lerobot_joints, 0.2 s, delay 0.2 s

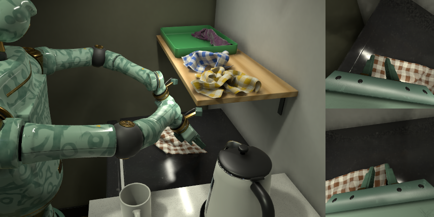R joints 84 -3 -99 55 -152 65 50, 664 50 45, 63 8 -77, 14 -99 1, 29. L joints 86 43 -94 87 78 -77 -90, 617 279 47, 43 11 -89, 26 -97 1, 30. Torso joints 323. Base. Camera 348 -768 679, 18 86 -48, 98 -21 -1
{"right_j1.pos": 84.5, "right_j2.pos": -3.2, "right_j3.pos": -98.9, "right_j4.pos": 55.3, "right_j5.pos": -152.0, "right_j6.pos": 65.4, "right_j7.pos": 50.5, "right_grip.pos": 27, "left_j1.pos": 85.8, "left_j2.pos": 43.4, "left_j3.pos": -94.2, "left_j4.pos": 87.5, "left_j5.pos": 78.4, "left_j6.pos": -77.2, "left_j7.pos": -89.6, "left_grip.pos": 27, "t1.pos": 323.5, "forward.pos": 0.0, "left.pos": 0.0, "turn_left.pos": 0.0}

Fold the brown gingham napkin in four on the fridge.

{"right_j1.pos": 83.2, "right_j2.pos": -7.5, "right_j3.pos": -102.1, "right_j4.pos": 45.8, "right_j5.pos": -147.0, "right_j6.pos": 59.7, "right_j7.pos": 50.2, "right_grip.pos": 27, "left_j1.pos": 83.2, "left_j2.pos": 41.6, "left_j3.pos": -94.5, "left_j4.pos": 82.9, "left_j5.pos": 75.7, "left_j6.pos": -73.0, "left_j7.pos": -92.0, "left_grip.pos": 27, "t1.pos": 323.2, "forward.pos": 0.2, "left.pos": 0.0, "turn_left.pos": 0.0}
